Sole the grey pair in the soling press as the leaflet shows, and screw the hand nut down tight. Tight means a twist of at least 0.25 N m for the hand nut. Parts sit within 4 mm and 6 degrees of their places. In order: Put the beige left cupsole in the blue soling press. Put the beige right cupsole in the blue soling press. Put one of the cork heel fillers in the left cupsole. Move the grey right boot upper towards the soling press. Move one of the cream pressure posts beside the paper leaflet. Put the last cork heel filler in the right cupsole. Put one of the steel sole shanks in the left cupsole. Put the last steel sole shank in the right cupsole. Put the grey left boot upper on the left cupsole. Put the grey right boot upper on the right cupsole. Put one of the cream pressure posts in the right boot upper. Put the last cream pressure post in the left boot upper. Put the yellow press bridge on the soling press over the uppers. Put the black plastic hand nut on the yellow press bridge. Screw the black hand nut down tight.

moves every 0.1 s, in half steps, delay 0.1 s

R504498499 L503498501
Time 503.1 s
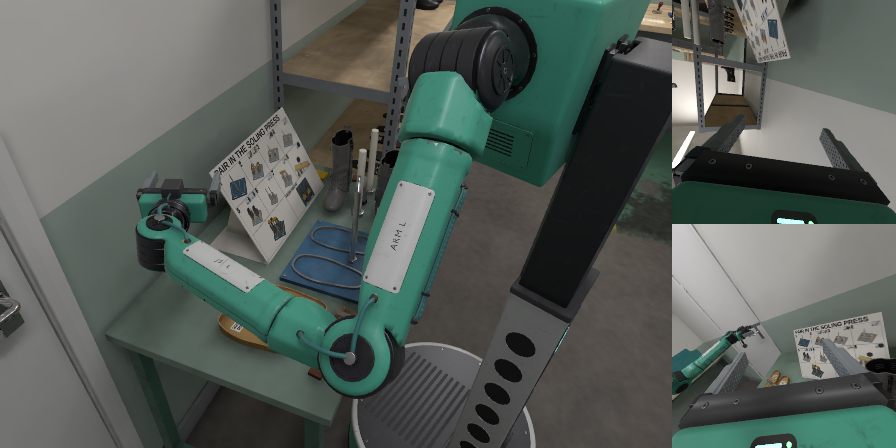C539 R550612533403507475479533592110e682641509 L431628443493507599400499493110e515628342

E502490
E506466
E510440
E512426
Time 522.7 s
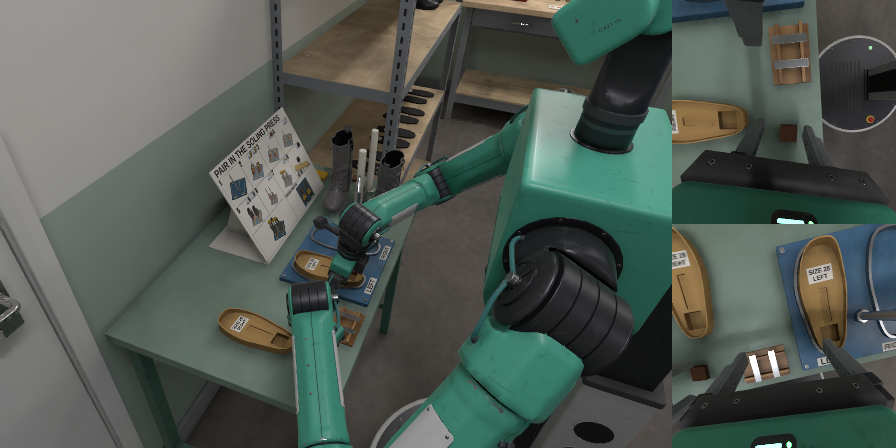C539 R508706445484598513541495591110e577671509 L500713403510596526583506445056e511673300

R403506455496498501500e402450473 L505530484499484488500
R402506456494498502500e422470456 L503516498
R402506456
R403506458496500501500
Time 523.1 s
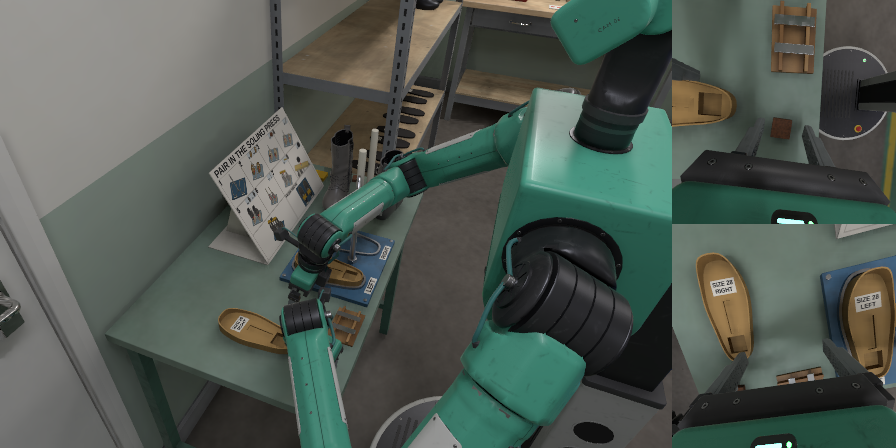C539 R486708436483598510540498592110e556661503 L501718399514595527588500453056e516673295

R501500502500500500500 L500500500 B500500500
hold
hold
hold
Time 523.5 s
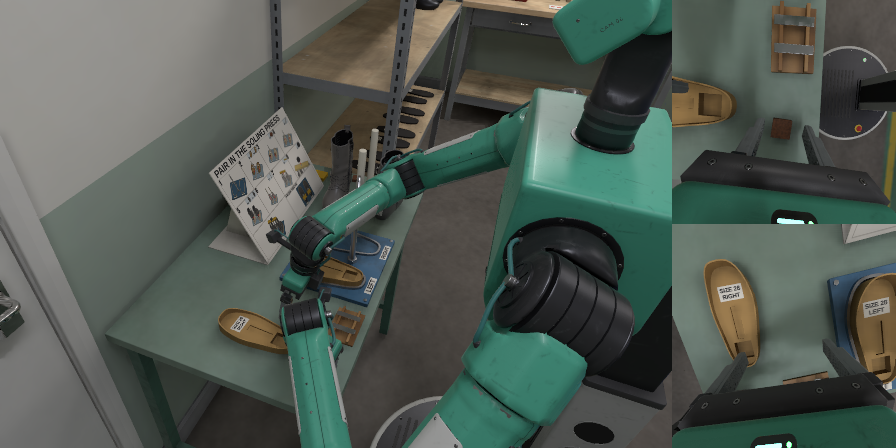C539 R485708435483598510540497591110e554661500 L501718399514595527588500453056e516673295

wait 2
Re510518487
R500498500e525542471
R502498499e531556459
Re535556453 L503498500
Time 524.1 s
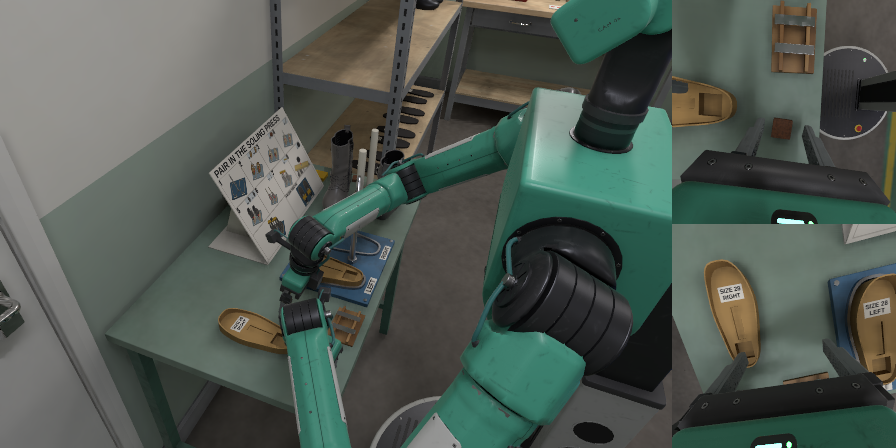C539 R484708435483598510540498591110e556665497 L501718399514595527588500453056e516673295

Re534552449
R502498499e533548445
Re525540451
R501498502
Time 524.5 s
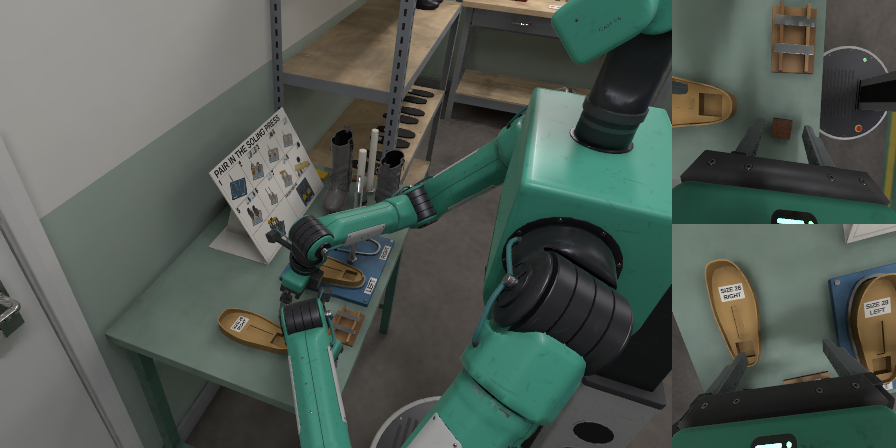C539 R485708435483598510540498592110e564677486 L501718399514595527588500453056e516673295

hold
hold
hold
R482502493e480488500
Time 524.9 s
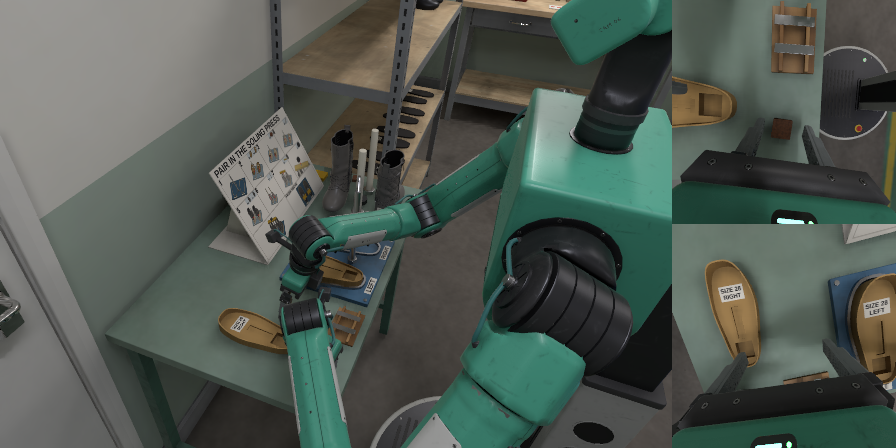C539 R485708435483598510540497592110e565679483 L501718400514595527588500453056e516674295

R459508486498500501500e458472501
R437514477497500500500e435452504
R432516474e426442501
R455508484498500501500e452460499
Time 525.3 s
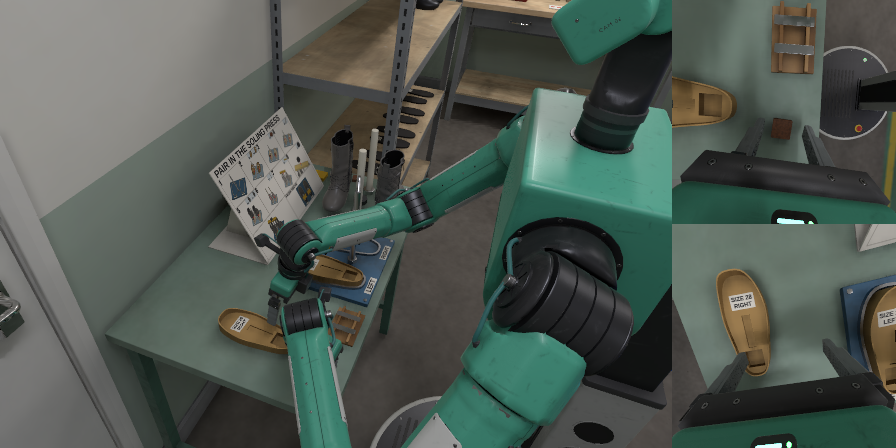C539 R477710432483598509540498592110e557674484 L501718400514595527588500453056e516673295

R485500494e484486499
hold
hold
hold
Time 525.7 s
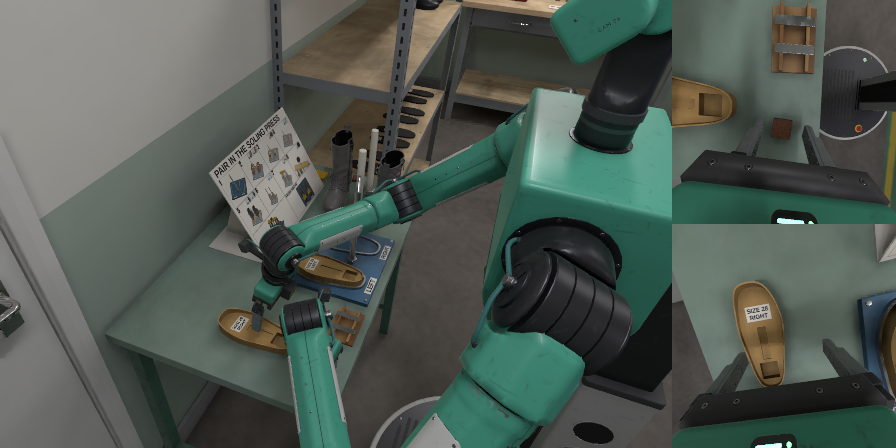C539 R470711430483598509540499591110e551668484 L501718400514595527588500453056e516673295

hold
R504500502
R505500504
hold
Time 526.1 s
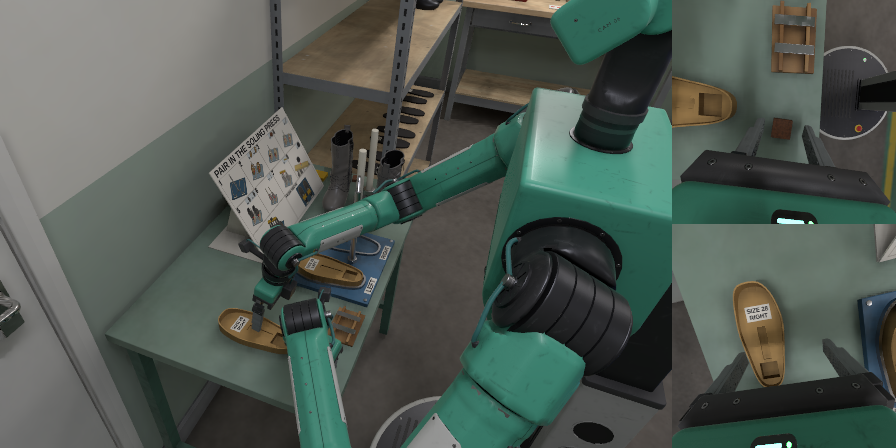C539 R470711430483598509540499592110e551669484 L501718399514595527588500453056e516673295

R501498502
hold
hold
R471506485e467474490
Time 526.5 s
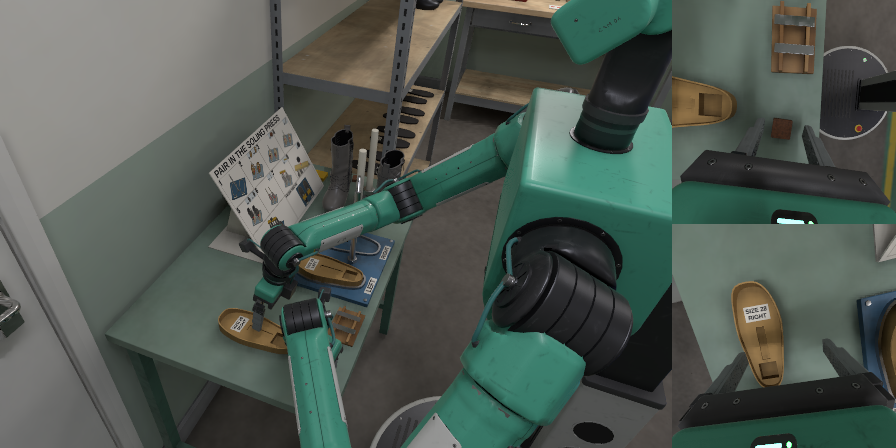C539 R470712431483598509540499592110e551669484 L501718399514595527588500453056e516673295

R441514472497500500500e447462470
R439512473
R458510481
R480502493
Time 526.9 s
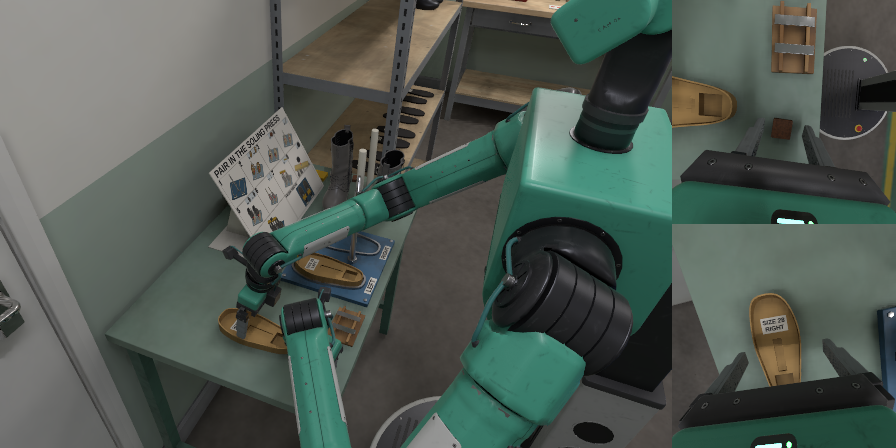C539 R461714426484598508540500591110e544663479 L500718399514595527588500453056e516673295

hold
hold
R503498500
hold
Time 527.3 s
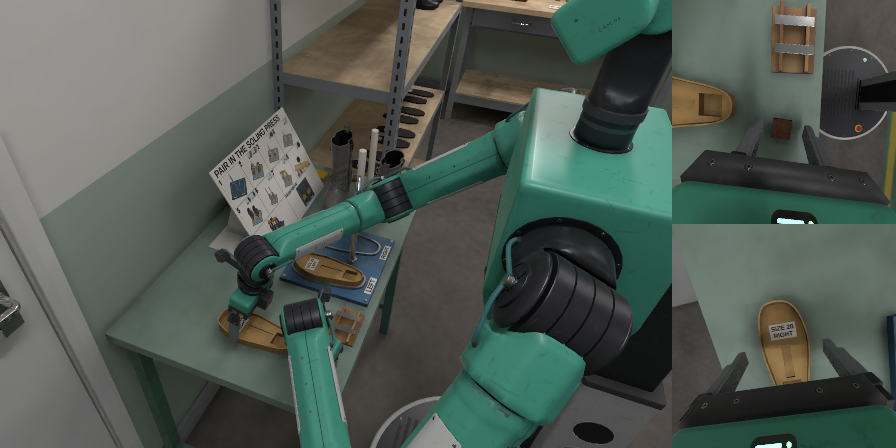C539 R458715425483598507540500591110e542662477 L501718400514595527588500453056e516673295

hold
hold
R503498500
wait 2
R504512502
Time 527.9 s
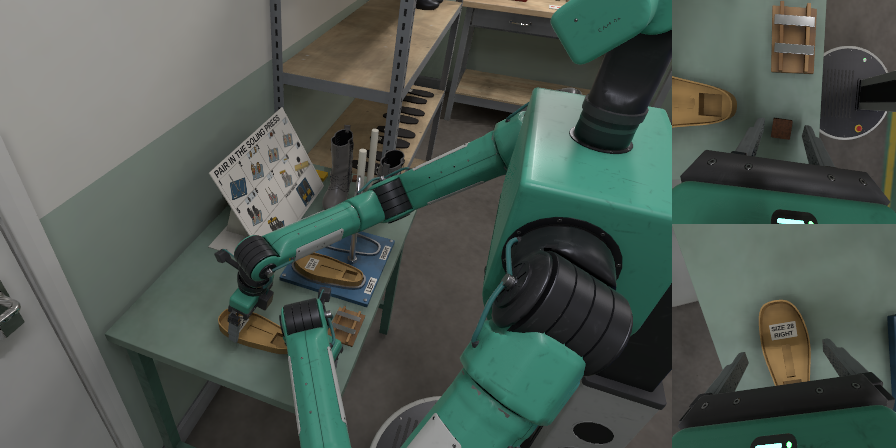C539 R458715425483598507540500591110e542662477 L501718399514595527588500453056e516673295

R505526504
R505532504498500501500
R504530502
R504526502
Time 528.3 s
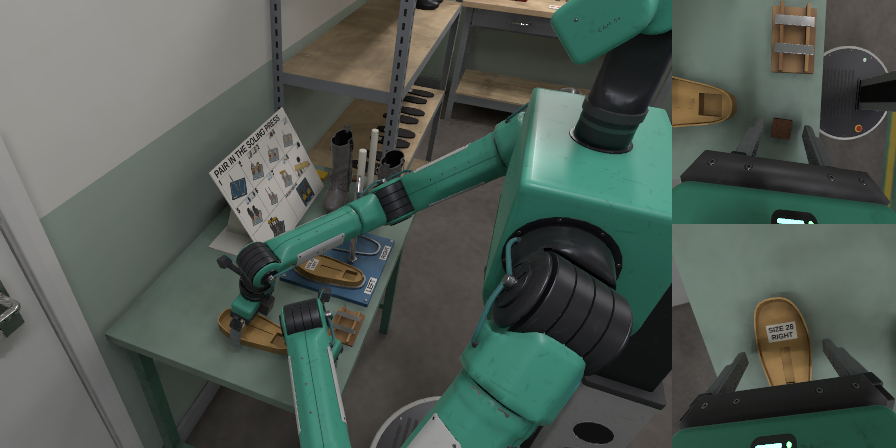C539 R458721425483598507540501591110e543664476 L501718399514595527588500453056e516673295

R503518500
R503510500
hold
R501498502
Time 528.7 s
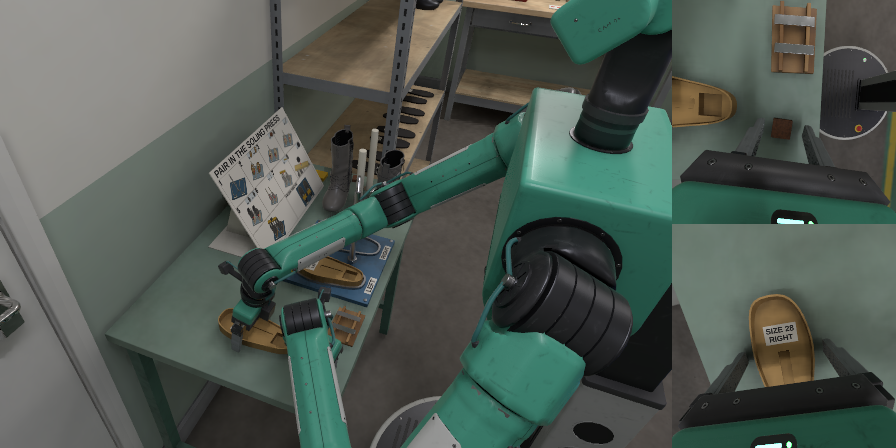C539 R459724425483598507540501591110e544665475 L501718399514595527588500453056e516673295

R501496502500500500460
R501496502500500500460
R503498500500500500468
hold
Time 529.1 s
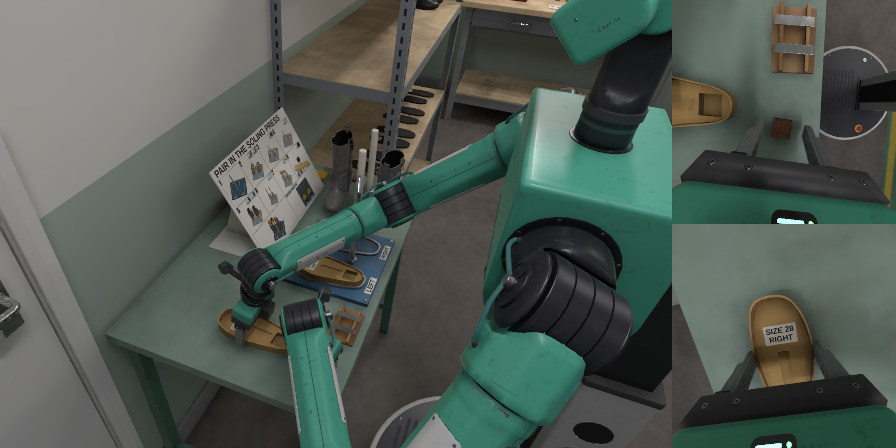C539 R458724426483598507540501591079e544665475 L501718399514595527588500453056e516673295

R503496500
R503488500
R503478500
R501480502
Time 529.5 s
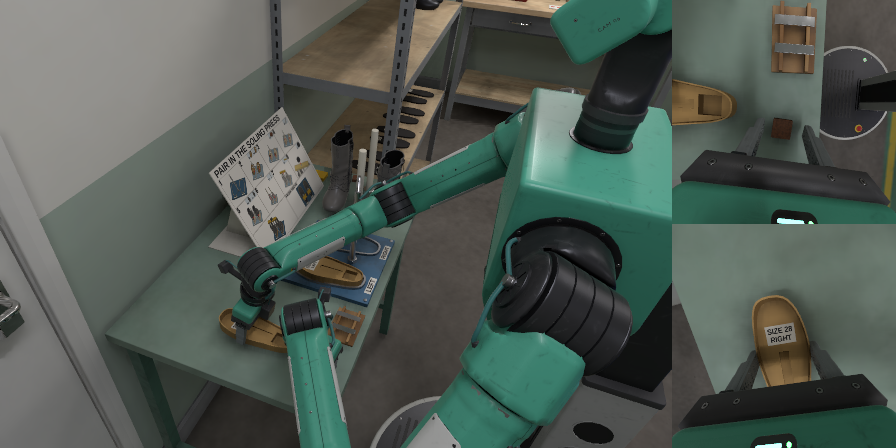C539 R459723425483598507540501591072e544665476 L501718399514595527588500453056e516673295

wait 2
R503496500
hold
R503496500e511518482
R502496499e521534464
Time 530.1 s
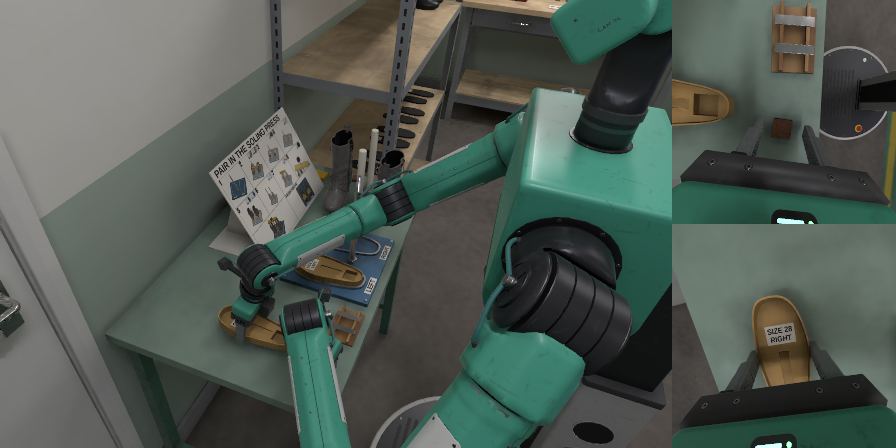C539 R459721426483598507540501591072e543664476 L501718399514595527588500453056e516673295

Re525538456
Re523534455
R501498502e522528456
Re511516472
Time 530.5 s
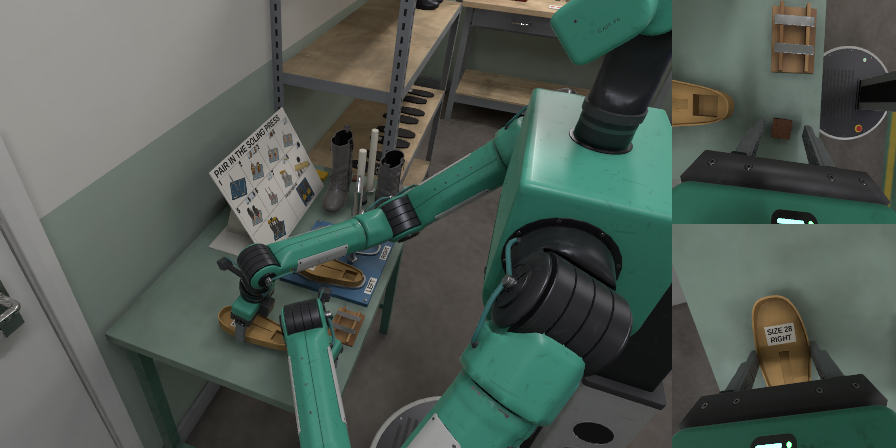C539 R459721425483598506540501592072e549672468 L501718399514595527588500453056e516674295

hold
hold
hold
R517488502e503498518
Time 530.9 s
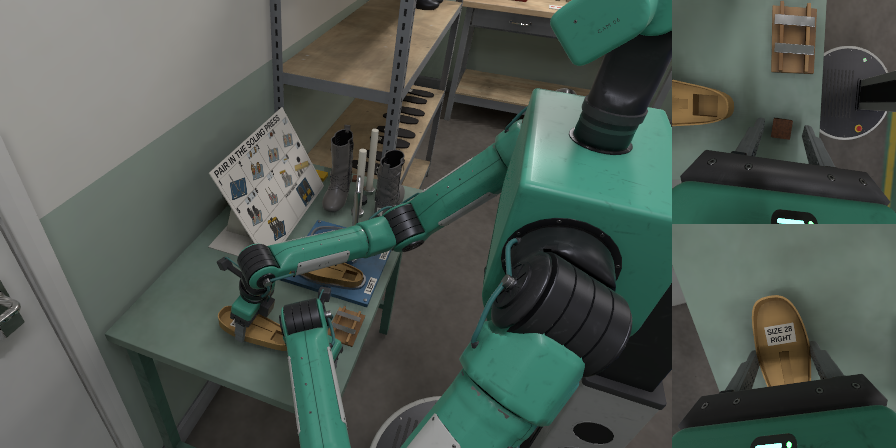C539 R458721425483598507540500592072e550674464 L501718399514595527588500453056e516674295

R536482505e509496541
R562482516e518496574
R585482529e527490598
R599482538e532480611
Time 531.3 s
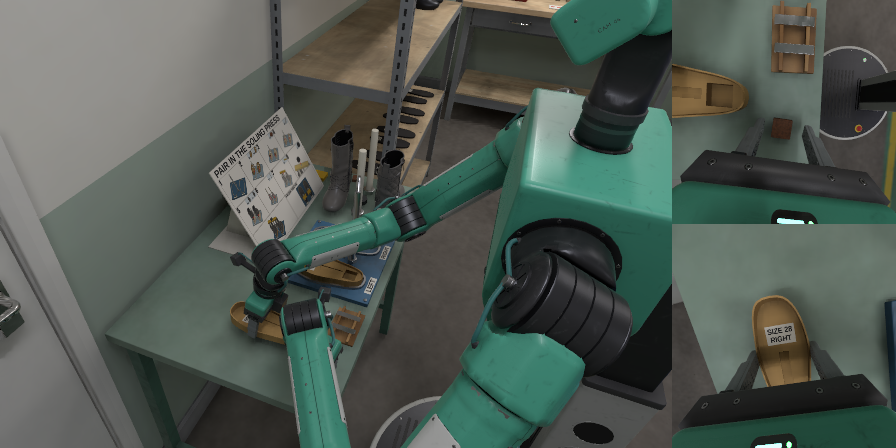C539 R468718427482598507540501592072e553674473 L501718399514595527588500453056e516674295

R603480540e532472611
R600478542e538476597
R592470546e538470589
R581456547e535468579
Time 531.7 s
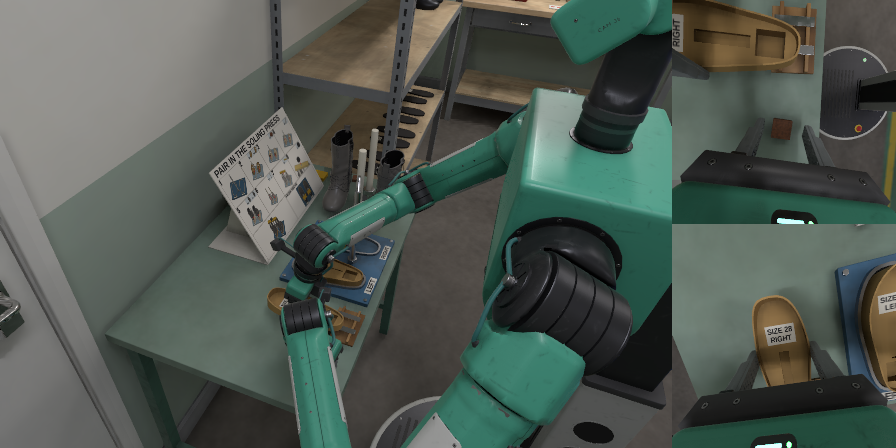C539 R489714436482598507540501592072e561670497 L501718400514595527588500453056e516673295

R571440547e535472566
R559424548e527468559
R547414549e511444567
R539408551e506436564
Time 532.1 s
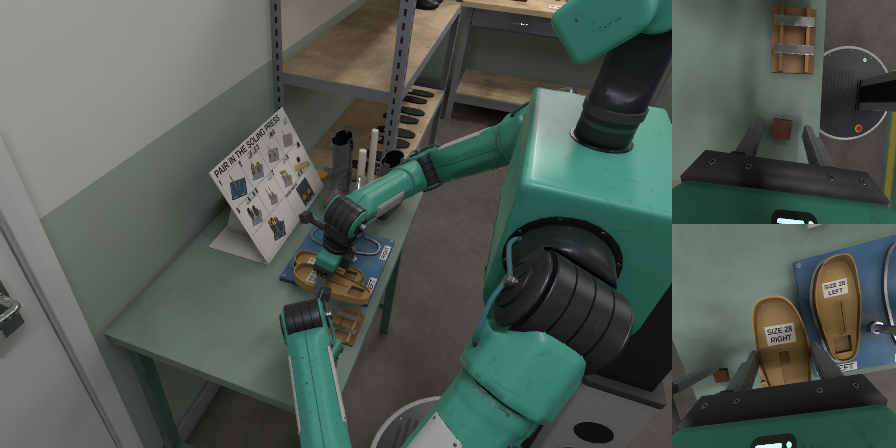C539 R503700446482598507540501592072e569663512 L501718400514595527588500453056e516673295

R529406551e503430560
R520404550e498422557
R513400550502498499500e495412556
R506400551e497404552
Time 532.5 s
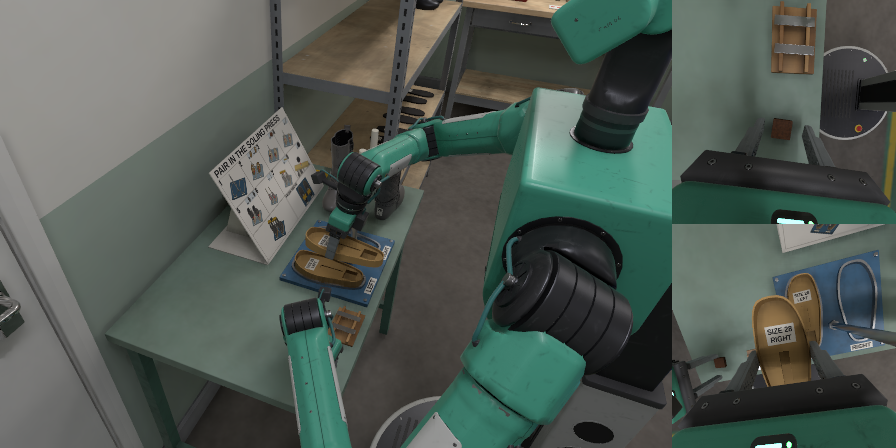C539 R509680457482598507540501592072e570648526 L501718400514595527588500453056e516673295

R500400553e500396550
R495400554e507408542
R494404555500498500500e515416536
R493408560e523418533
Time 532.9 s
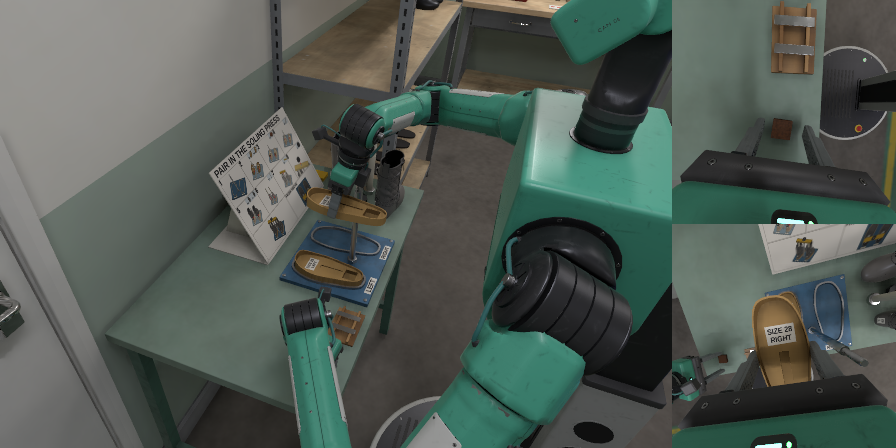C539 R508659468483598507539501592072e570627536 L501718400514595527588500453056e516674295

R495410566e529430528
R498422574
R504438585502498499500
R511470594
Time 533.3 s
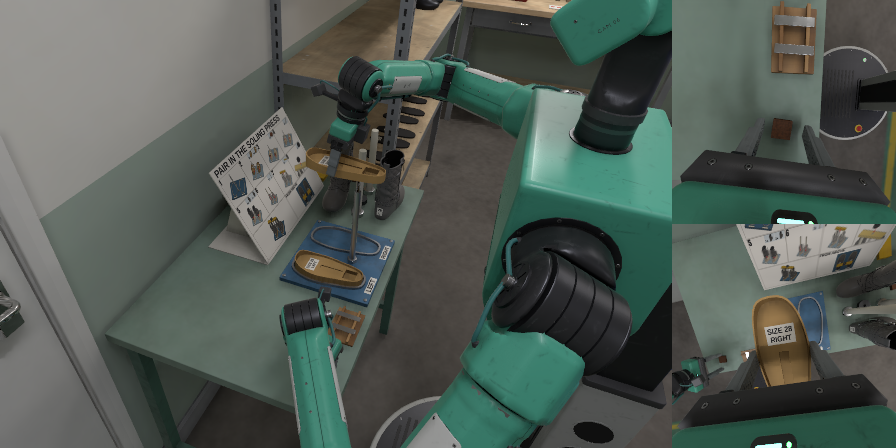C539 R507641483482598506538501592072e578613543 L501718400514595527588500453056e516674295

R517504595
R519546581500500500500
R516576561
R512594539500498500500
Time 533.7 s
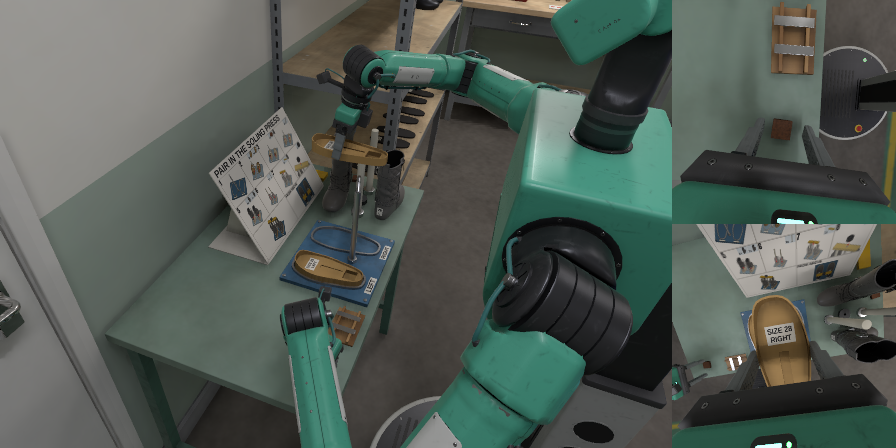C539 R511645503483598507537500593072e594611548 L501718400514595527588500453056e516674295

R507600522
R506602511
R505604506500498500500
R504604502
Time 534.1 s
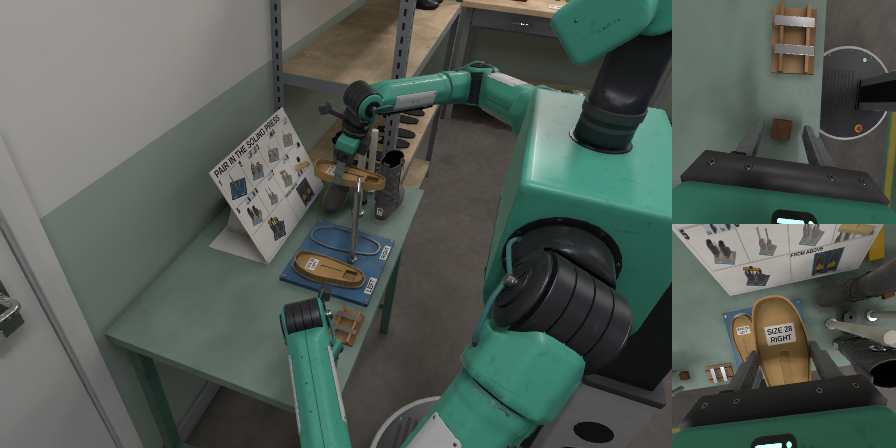C539 R512668508483598506536500593072e602618548 L501718400514595527588500453056e516674295

R504606499
R503606498
R500604497500498500500
R502600496
